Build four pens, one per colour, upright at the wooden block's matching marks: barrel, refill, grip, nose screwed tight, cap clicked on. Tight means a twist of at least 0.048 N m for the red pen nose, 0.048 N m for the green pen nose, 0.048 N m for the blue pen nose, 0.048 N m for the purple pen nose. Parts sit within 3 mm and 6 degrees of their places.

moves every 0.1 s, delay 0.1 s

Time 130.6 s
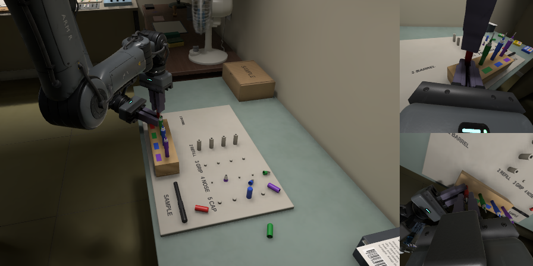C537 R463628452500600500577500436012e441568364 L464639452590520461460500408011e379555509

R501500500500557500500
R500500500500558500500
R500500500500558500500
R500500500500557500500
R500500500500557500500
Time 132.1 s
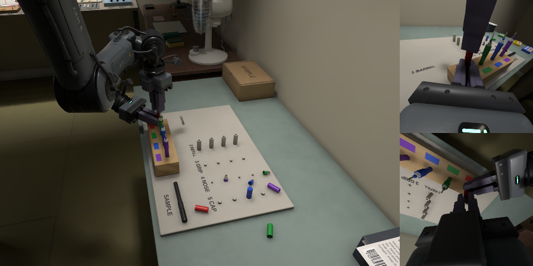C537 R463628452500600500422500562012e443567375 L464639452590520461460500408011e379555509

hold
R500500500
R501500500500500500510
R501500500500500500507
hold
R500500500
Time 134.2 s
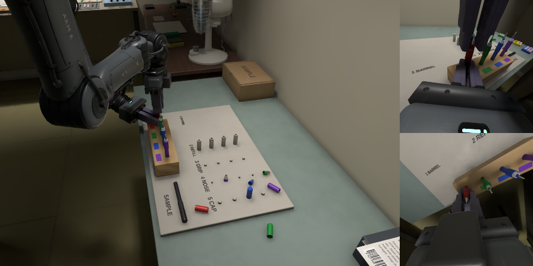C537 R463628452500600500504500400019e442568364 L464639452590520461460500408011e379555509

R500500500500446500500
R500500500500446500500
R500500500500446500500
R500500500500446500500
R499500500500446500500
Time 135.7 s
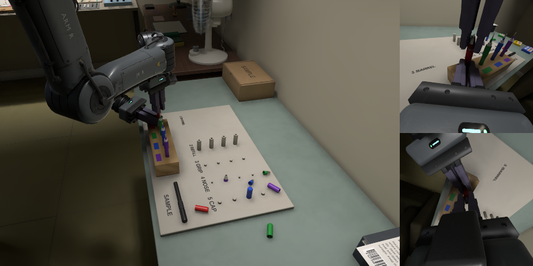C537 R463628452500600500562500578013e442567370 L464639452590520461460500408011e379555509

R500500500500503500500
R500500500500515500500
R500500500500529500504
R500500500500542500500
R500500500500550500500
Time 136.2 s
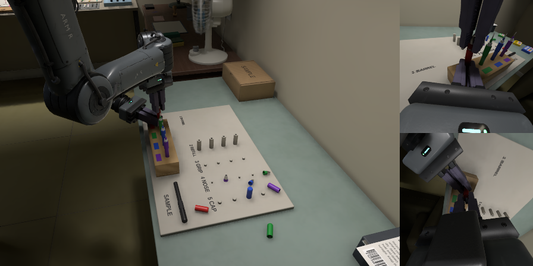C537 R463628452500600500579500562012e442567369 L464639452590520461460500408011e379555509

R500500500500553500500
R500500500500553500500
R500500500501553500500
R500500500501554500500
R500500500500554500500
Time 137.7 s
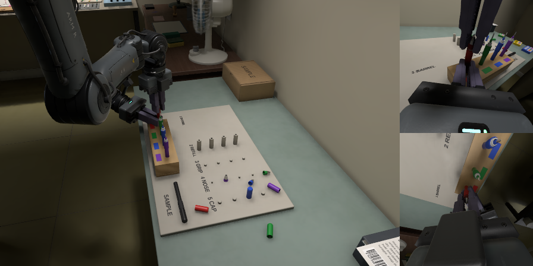C537 R463628452500600500425500434012e442568367 L464639452590520461460500408011e379555509

R500500500500553500500
R500500500500553500500
R500500500500552500500
R500500500500545500500
R500500500499536500500
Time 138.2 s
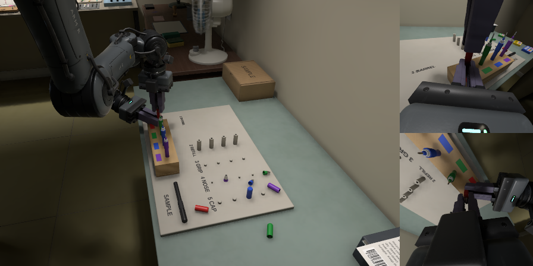C537 R463628452499600500405499530012e442567373 L464639452590520461460500408011e379555509

R500500500499520500500
R500500500500506499500
hold
hold
R501500500500500500510
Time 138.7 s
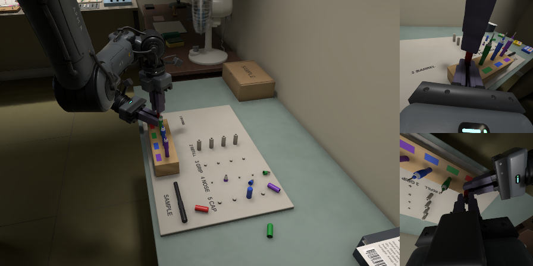C537 R463628452500600500420500561012e443567376 L464639452590520461460500408011e379555509

R501500500500500500507
R500500500
hold
R500500500500497500500
R500500500500485500500
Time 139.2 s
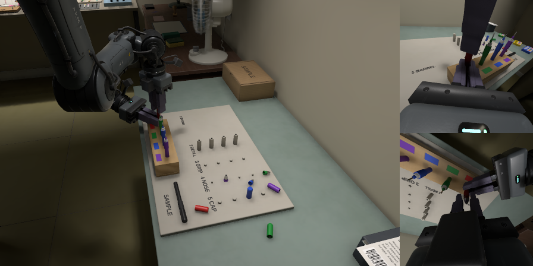C537 R463628452500600500420500561019e443567376 L464639452590520461460500408011e379555509

R500500500500471500500
R500500500500459500500
R500500500500450500500
R500500499500447500500
R500500500500448500500
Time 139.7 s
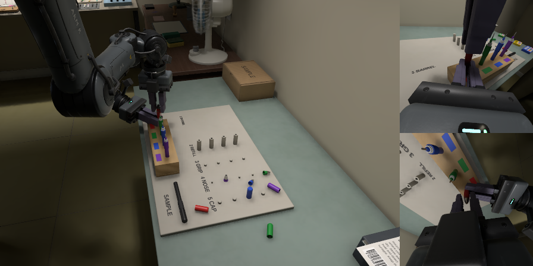C537 R463628452500600500400500503019e443567371 L464639452590520461460500408011e379555509

R500500500500448500500
R500500501501447500500
R500500500500447500500
R500500500500448500500
R500500500500448501500
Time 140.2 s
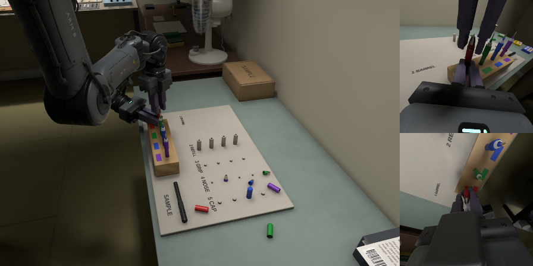C537 R463628452501600500445500416019e442568366 L464639452590520461460500408011e379555509

R499500500500447501500
R500500500500447500500
R500500500500447500500
R500500500500447500500
R500500500500447500500
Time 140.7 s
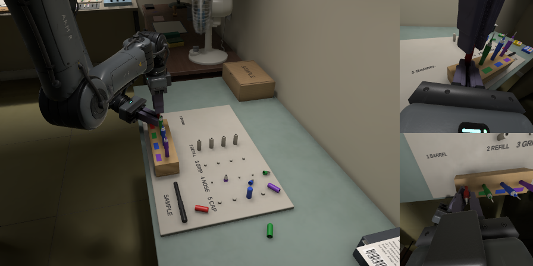C537 R463628452500600500543500410019e441568364 L464639452590521461460500408011e379555509

R500500500500448500500
R500500500500448501500
R500500500500447501500
R500500500500447500500
R500500500500447500500
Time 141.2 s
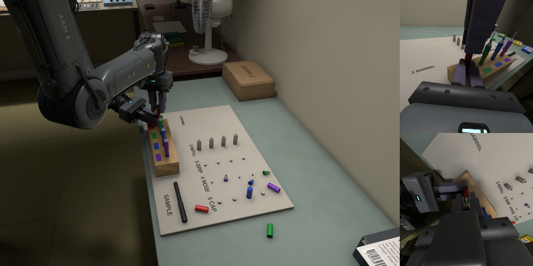C537 R463628452500600500599500489019e441568366 L464639452590520461460500408011e379555509

R500500500500449500500
R499500500500456500500
R500500500500465500488
R500500500500480500500
R500500500500493500500
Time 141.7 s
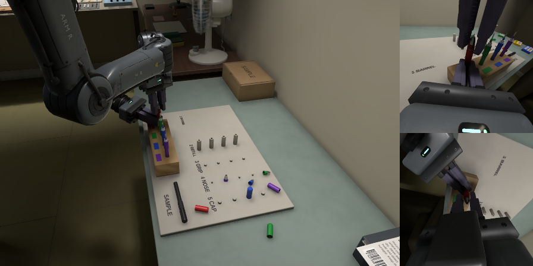C537 R463628452500600500571500570019e442567369 L464639452590520461460500408011e379555509

hold
hold
hold
R500500500500503500500
R500500500500516500504
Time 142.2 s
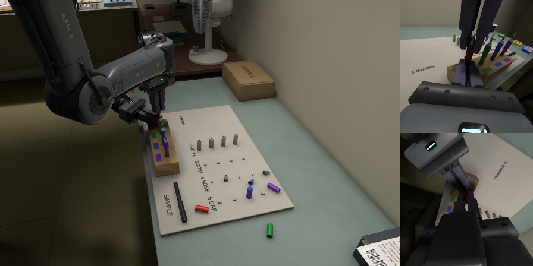C537 R463628452500600500567500574012e442567369 L464639452590520461460500408011e379555509

R500500500500530500500
R500500500500542500500
R500500500500550500500
R500500500500553500500
R500500500500553500500
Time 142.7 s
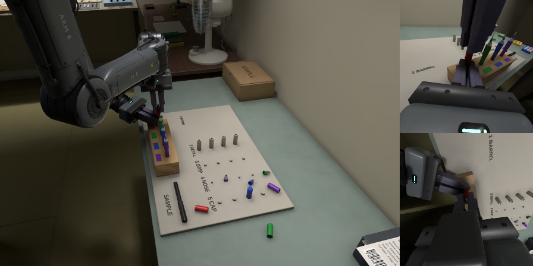C537 R463628452500600500599500511012e441568367 L464639452590520461460500408011e379555509

R500500500500553500500
R500500500500553500500
R500500500500554500500
R500500500500554500500
R500500500500553500500
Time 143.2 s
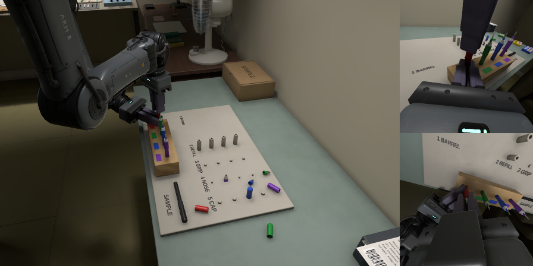C537 R463628452500600499560500420012e441568365 L464639452590520461460500408011e379555509

R500500500500553500500
R501500500500553499500
R501500500500553499500
R501500500500554500500
R500500500500554500500
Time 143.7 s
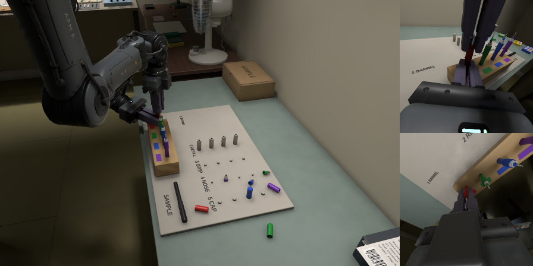C537 R463628452500600500462500407012e442568366 L464639452590520461460500408011e379555509

R500500500500554499500e502500503
R500500500500553499500
R500500499500553500500
R500500500500554500500
R500500500500554500500
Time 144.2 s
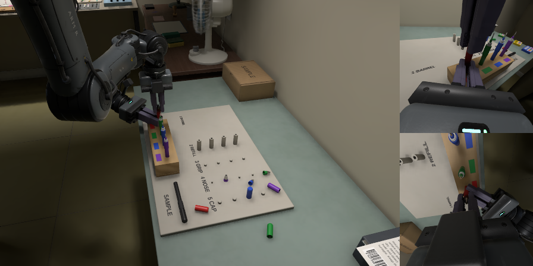C537 R463628452499600500401499486012e442567369 L464639452590520461460500408011e379555509

R501500500500552499500
R500500500500545500500
R500500500500536500500
R500500500499520500500e503500503
R500500500499506500500
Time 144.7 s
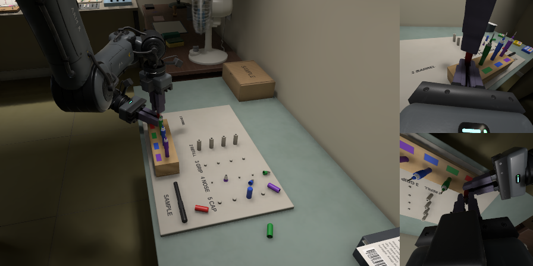C537 R463628452500600500423500564012e442567376 L464639452590520461460500408011e379555509

hold
hold
R500500500500499500510
R500500500500499500507
hold
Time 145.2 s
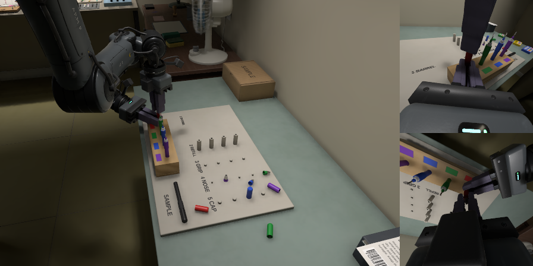C537 R463628452500600500424500565012e442567375 L464639452590520461460500408011e379555509

hold
hold
hold
R500500500500498500500
R500500500500485500500
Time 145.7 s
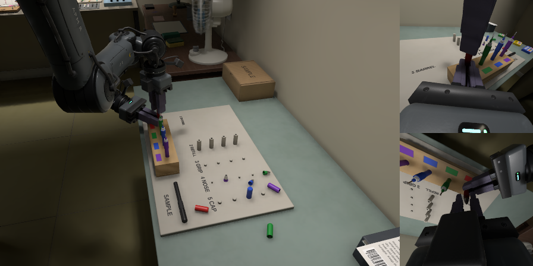C537 R463628452500600500424500565019e442567375 L464639452590520461460500408011e379555509

R500500500500470500500
R500500500500458500500
R500500500500450500500
R500500499501446500500
R500499500501446500500
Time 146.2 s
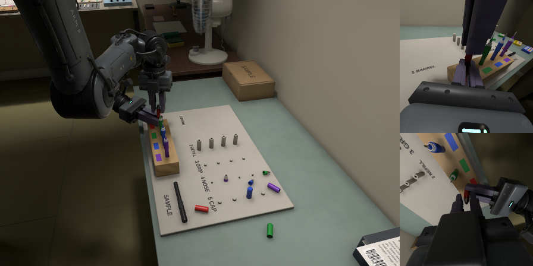C537 R463628452500600499400500498019e443567371 L464639452590520461460500408011e379555509

R500500500500446500500
R501500501500446500500
R500500500500446500500
R500500499500446500500
R500500500500446501500
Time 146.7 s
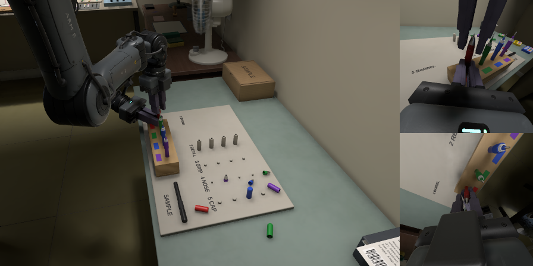C537 R463628452501600500452500412019e442568366 L464639452590520461460500408011e379555509

R500500500500446501500
R500500500501447500500
R500500500501446500500
R500500500500446500500
R500500500500446500500
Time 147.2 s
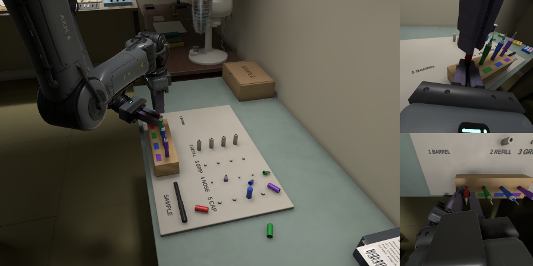C537 R463628452500600500552500415019e441568364 L464639452590520461460500408011e379555509

R500500500500446500500
R499500500500446500500
R500500500500446500500
R500500501499446500500
R500500501499446500500
